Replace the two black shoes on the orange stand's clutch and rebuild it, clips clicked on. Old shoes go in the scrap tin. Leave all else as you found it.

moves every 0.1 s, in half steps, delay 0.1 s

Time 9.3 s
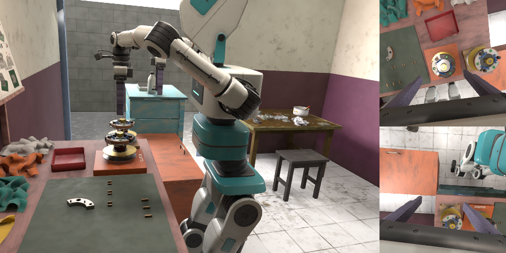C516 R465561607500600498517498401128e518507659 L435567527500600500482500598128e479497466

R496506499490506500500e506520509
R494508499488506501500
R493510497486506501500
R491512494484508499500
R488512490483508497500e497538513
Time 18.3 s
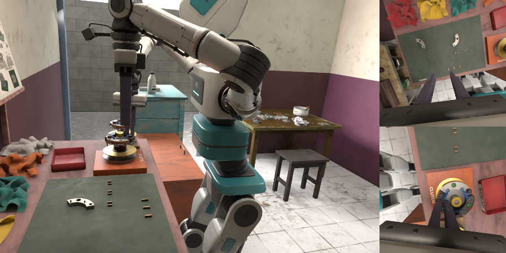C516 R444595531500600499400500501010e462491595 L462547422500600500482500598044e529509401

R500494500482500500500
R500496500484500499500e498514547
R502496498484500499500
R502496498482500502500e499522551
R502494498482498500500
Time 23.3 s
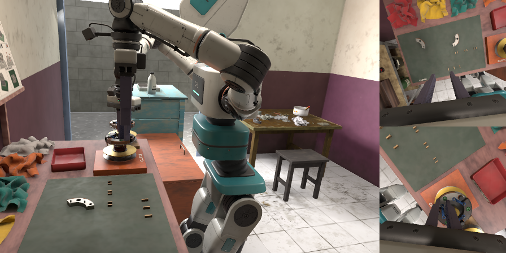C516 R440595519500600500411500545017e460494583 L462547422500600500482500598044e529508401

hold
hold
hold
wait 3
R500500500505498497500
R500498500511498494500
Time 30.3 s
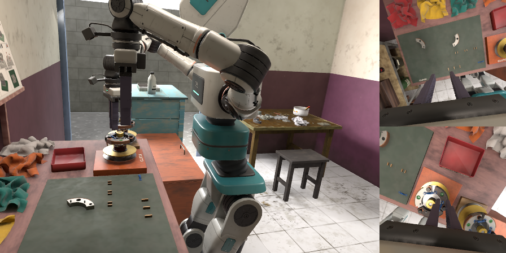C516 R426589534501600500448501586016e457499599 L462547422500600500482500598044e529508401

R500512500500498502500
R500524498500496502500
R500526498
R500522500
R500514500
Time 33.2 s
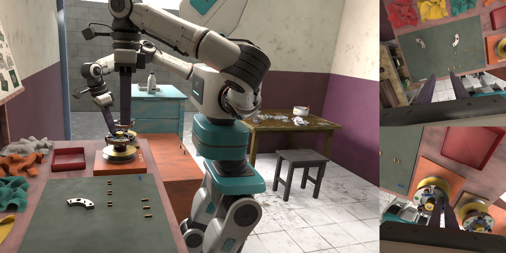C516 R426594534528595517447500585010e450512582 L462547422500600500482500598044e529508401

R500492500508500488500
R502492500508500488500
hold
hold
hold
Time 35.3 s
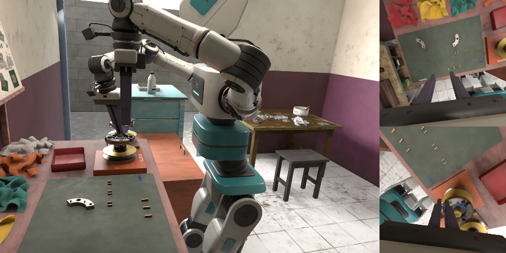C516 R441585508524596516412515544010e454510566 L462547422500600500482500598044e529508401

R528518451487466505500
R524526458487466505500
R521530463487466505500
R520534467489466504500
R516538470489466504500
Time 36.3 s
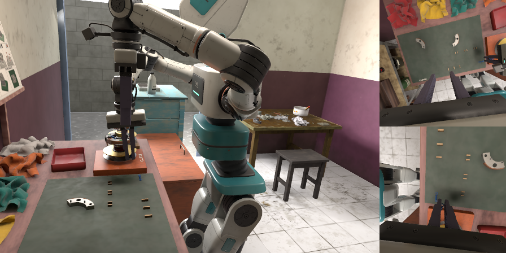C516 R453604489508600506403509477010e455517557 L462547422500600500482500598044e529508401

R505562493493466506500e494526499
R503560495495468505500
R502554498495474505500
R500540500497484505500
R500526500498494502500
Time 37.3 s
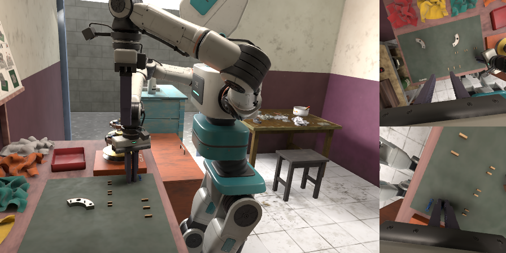C516 R454624487500600500416500446010e453526555 L462547422500600500482500598044e529508401

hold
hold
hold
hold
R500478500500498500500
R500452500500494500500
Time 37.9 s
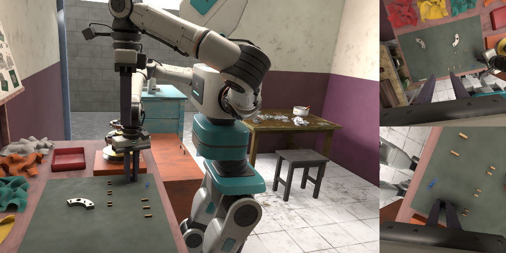C516 R454624487500600500416500446017e453526555 L462547422500600500482500598044e529508401

R499424504500488500500
R497408507500482500500
R491400514500478500500
R484402522500476500500
R473410536500474500500
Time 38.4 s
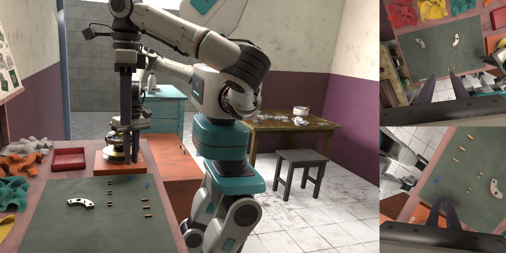C516 R453603488500600500424500435017e454516561 L462547422500600500482500598044e529508401

R466424552502472500500e497464556
R455450569502474500500e494476567
R447476579502476500500e487496574
R442496584502478498500e487506574
R446506581500480498500
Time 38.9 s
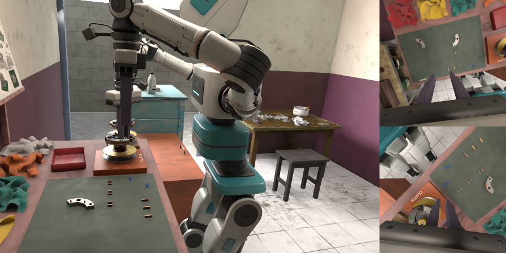C516 R442586504499600500442500419017e452509578 L462547422500600500482500598044e529508401

R460516562500484500500
R473520538502488502500
R487514517
hold
R500500500500500500500
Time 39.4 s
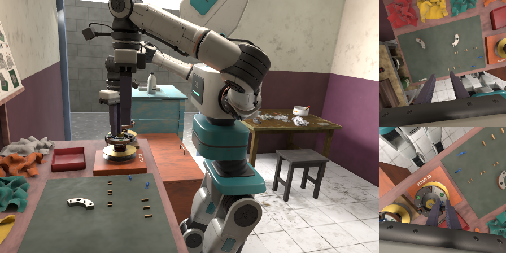C516 R433589518500600500453500412017e450512590 L462547422500600500482500598044e529508401

hold
R502502500
R502514500500498500500
R502524500
R502526500500498500500
R500522500
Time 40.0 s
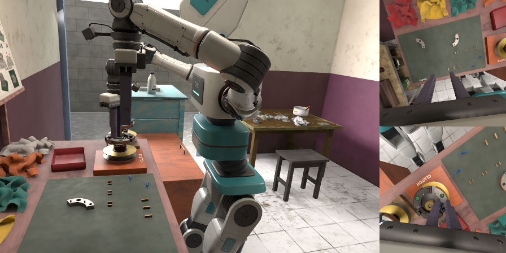C516 R433593518500600500454500411017e449513590 L462547422500600500482500598044e529508401

R500514500
R500506500
hold
R500502500500500500483
hold
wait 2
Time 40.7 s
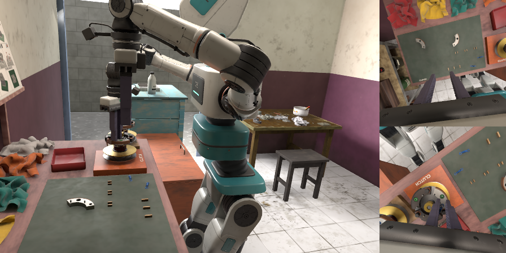C516 R433595518500600500455500411017e449515590 L462547422500600500482500598044e529508401

R500502498
hold
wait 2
R500496498500500502500
R500492498503500504500
R500492500504500509500
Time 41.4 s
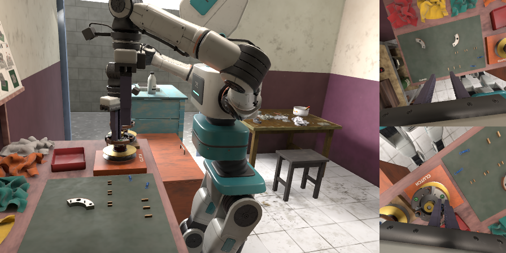C516 R433595518499600501455500411010e449515590 L462547422500600500482500598044e529508401

R500492500505500515500
R500492498507500515500
R500492498509500514500
R500492500508500517500
R500492500508500517500
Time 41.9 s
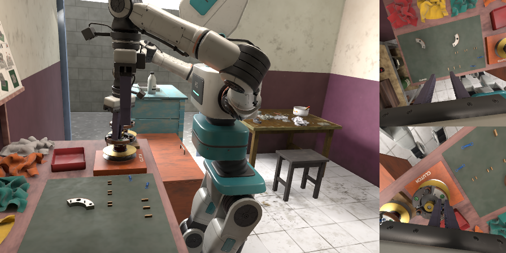C516 R433594518487599507455500411009e450511586 L462547422500600500482500598044e529508401

R500492500507500515500
R500492500507500515500
R500492500508500517500
R500492500508500517500
R500492500508500517500
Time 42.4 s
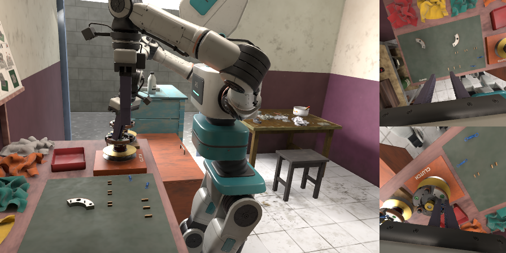C516 R433594518473595513455500411009e452507581 L462547422500600500482500598044e529508401

R500492500509500514500
R502496500509500512500
R500500502506500511500
R500502502504500507500
hold
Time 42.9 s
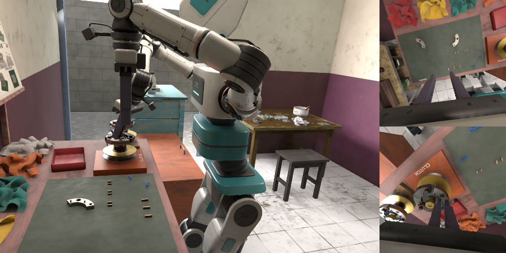C516 R433592518461590520455500411009e455504575 L462547422500600500482500598044e529508401

hold
hold
R502484500e506486501
R503466495500502498500
R510464471495506495500
R519476445490512490500
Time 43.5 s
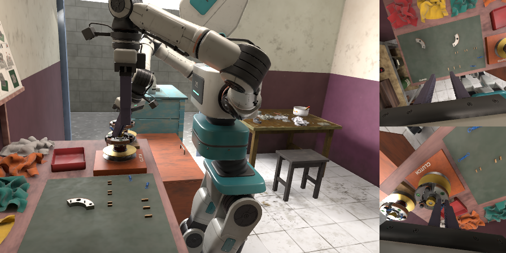C516 R433589518461590520454500411009e456501574 L462547422500600500482500598044e529508401

R528486420485516489500
R534498407485520487500
R534518409485522485500
R529540416482524483500
R523566434482524483500
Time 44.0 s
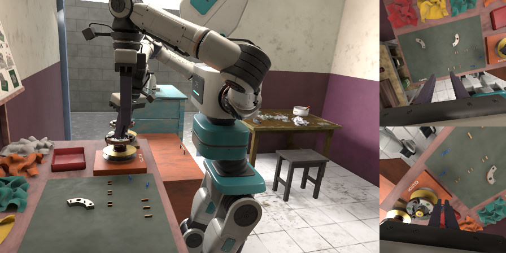C516 R440587497475596514440496420009e458506561 L462547422500600500482500598044e529508401

R516586452482524483500
R509598467484524483500
R504600481486522482500e483562497
R502594491488518484500
R503580495491516488500
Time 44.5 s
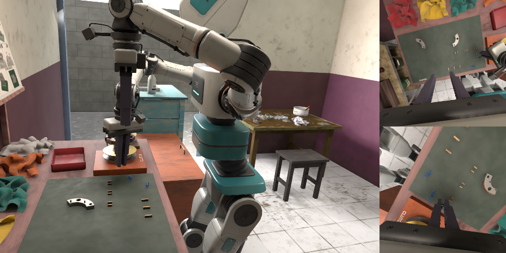C516 R445610485494600504423498436009e455523554 L462547422500600500482500598044e529508401

R502556498494510493500
R500534500
R498516500
R498506500500500500510
R500502500500500500507
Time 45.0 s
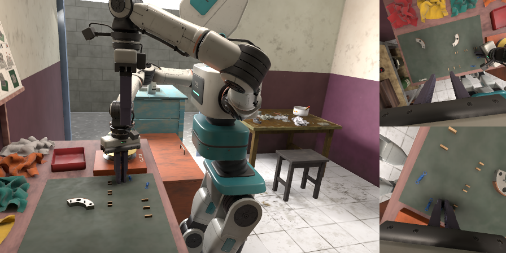C516 R445624484500600500418500443009e453532555 L462547422500600500482500598044e529508401

hold
hold
hold
hold
hold
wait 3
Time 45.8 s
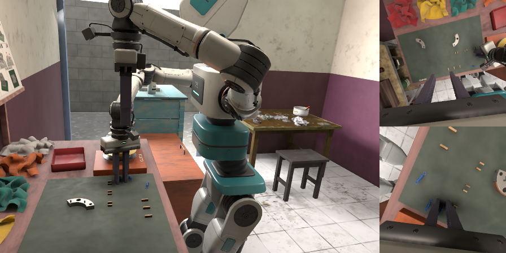C516 R445624484500600500418500443019e453532555 L462547422500600500482500598044e529508401

hold
hold
R500476502500498500500
R500448502500492500505
R499420504500482500500
R502404510500474500500
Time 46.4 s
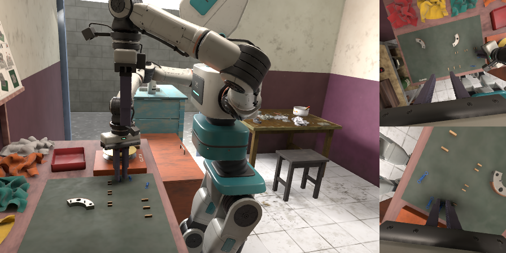C516 R445618484500600500420500440016e453529556 L462547422500600500482500598044e529508401

R502398520500470500500
R503400534502466500500
R503412553502464500500
R503428571502464500500
R504456589502466498500e492468588
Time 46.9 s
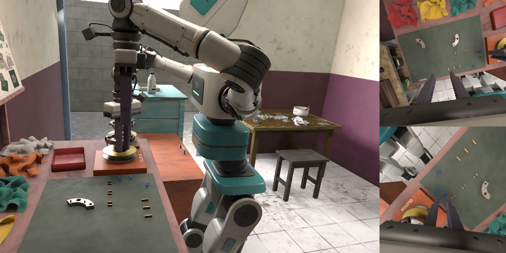C516 R445592492499600500441499420021e452515566 L462547422500600500482500598044e529508401

R507480601502470498500
R508498607502472500500
R505508603502472500500
R504516579502476498500
R503522551502484498500
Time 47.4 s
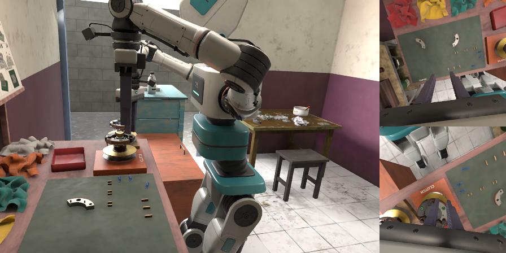C516 R447586518499600499467499406021e450511593 L462547422500600500482500598044e529508401

R503516524502492500500
hold
hold
hold
R498512500500502500500
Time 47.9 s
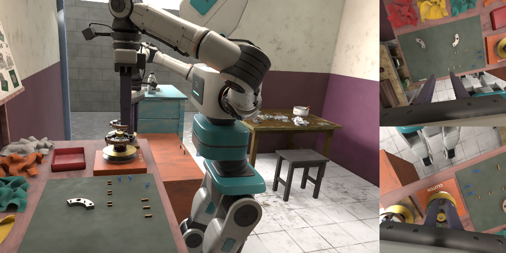C516 R447589525500600500474500403021e450513600 L462547422500600500482500598044e529508401

R498520498500504500500
R498522498
R500516498
R500510500
R500506500
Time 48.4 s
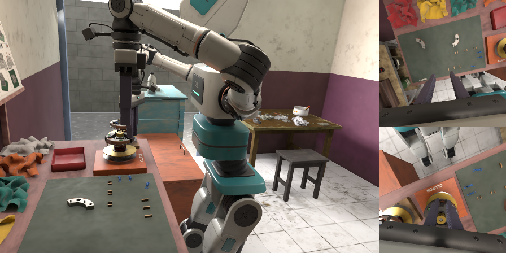C516 R447593525500600500473500404021e449515599 L462547422500600500482500598044e529508401

hold
hold
R500500500500500500478
hold
hold
hold
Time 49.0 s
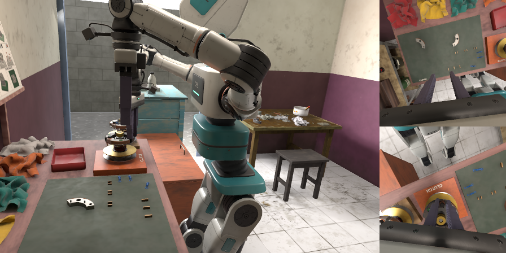C516 R447594525500600500473500404018e449515599 L462547422500600500482500598044e529508401

hold
hold
hold
hold
R500490500
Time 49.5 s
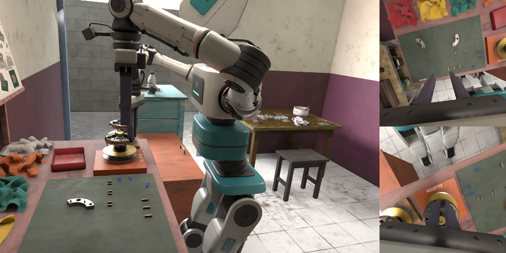C516 R447594525500600500472500404013e449515599 L462547422500600500482500598044e529508401

R500480500
R502470500
R503468495e507478494
R511476475
R522482450
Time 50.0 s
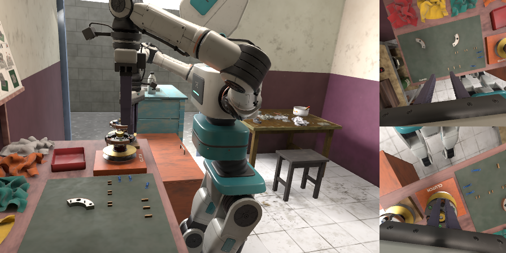C516 R447589524500600500473500404013e450513599 L462547422500600500482500598044e529508401

R536488427
R541496414
R541518414
R536542421e505514419
R528566439e502526434
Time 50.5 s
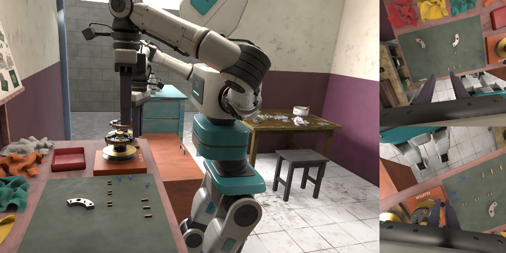C516 R456588505500600501472501404013e451511579 L462547422500600500482500598044e529508401

R520584457e497540449
R513596473e494548462
R507598484e494548473
R504588491
R501574496
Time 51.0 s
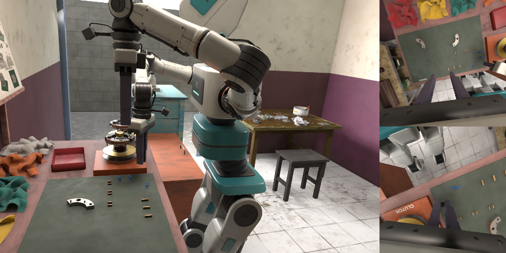C516 R462610494500600501472500404013e450522565 L462547422500600500482500598044e529508401

R500552500
R500532500
R500516500
R500506500500500500510
R500502500500500500509
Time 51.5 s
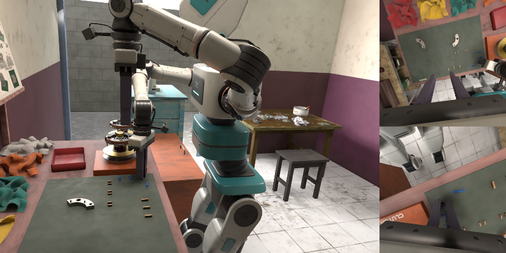C516 R462623494500600500473500404013e450529563 L462547422500600500482500598044e529508401

hold
hold
hold
hold
R500478500
R500454502
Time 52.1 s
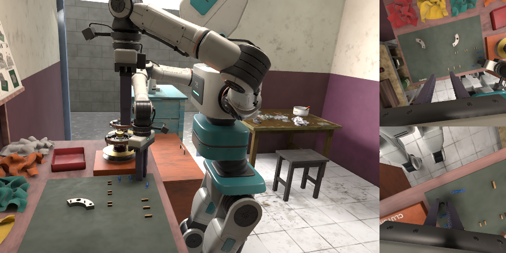C516 R462624494500600500473500404022e450529563 L462547422500600500482500598044e529508401

R499428504
R497412507
R492404512
R492406520
R485412534
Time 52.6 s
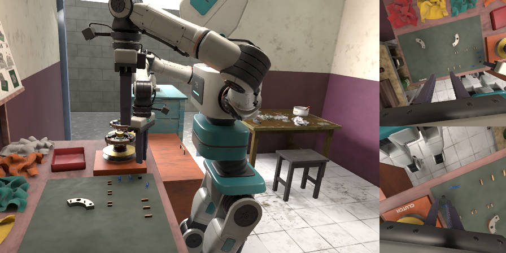C516 R461604495499600500473500404022e450519568 L462547422500600500482500598044e529508401

R475422548e503458554
R467446566e500470569
R462472582e497488582
R461492588e496502587
R462506582e499508580
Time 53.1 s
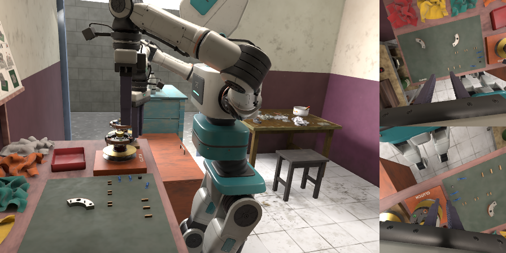C516 R454586510499600499473499404022e451510585 L462547422500600500482500598044e529508401

R470516562
R482520539
R492514518502500500500
hold
hold
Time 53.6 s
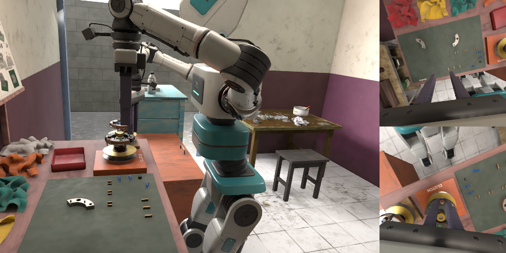C516 R447589525500600500473500404022e450513600 L462547422500600500482500598044e529508401

hold
R500512500
R500522500500502500500
R502526498
R502520498
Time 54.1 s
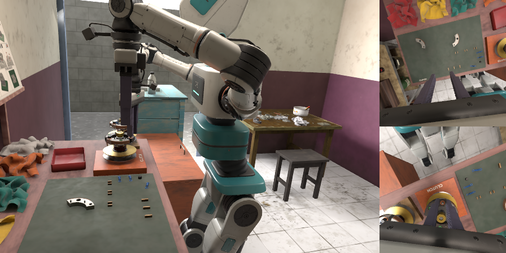C516 R447592525500600500472500404022e450514599 L462547422500600500482500598044e529508401

R500512500
R500508502
hold
hold
R500502500500500500478
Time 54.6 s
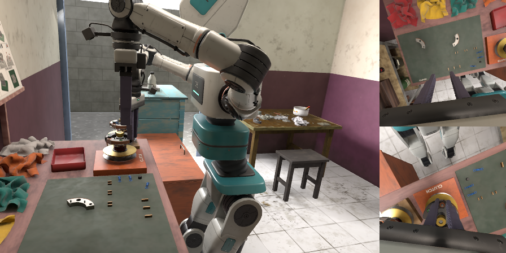C516 R447595525500600500472500404022e449515599 L462547422500600500482500598044e529508401

hold
hold
hold
hold
hold
R500484500
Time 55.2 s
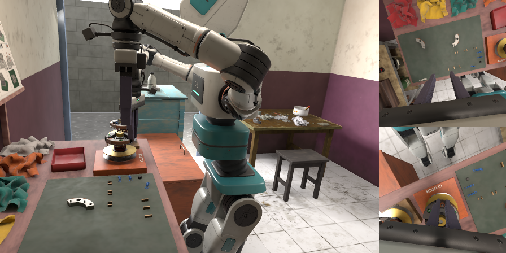C516 R447595525500600500472500404015e449515599 L462547422500600500482500598044e529508401

R502466498
R513460483500506500500
R527464466500514500500
R545476443500520500500e508470441
R558490426500522500500
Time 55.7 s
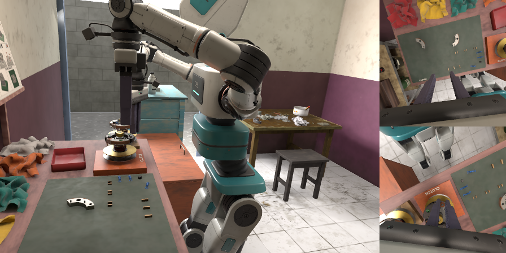C516 R451587520500600500465500406015e450512596 L462547422500600500482500598044e529508401

R563512421500524500500
R558534426500526500500
R547564443498528498500
R533586460498528498500
R521598475498526500500
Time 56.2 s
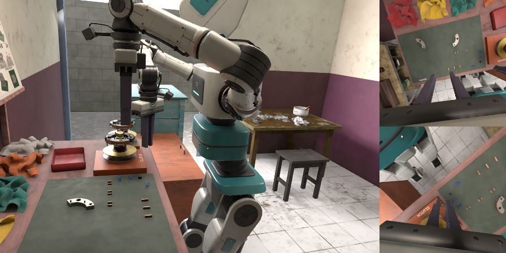C516 R466596501500600501443501418015e452510574 L462547422500600500482500598044e529508401

R513600483498524500500e496538464
R507594492498520500500e496536472
R502580498498516500500
R502556498498510500500
R500532500
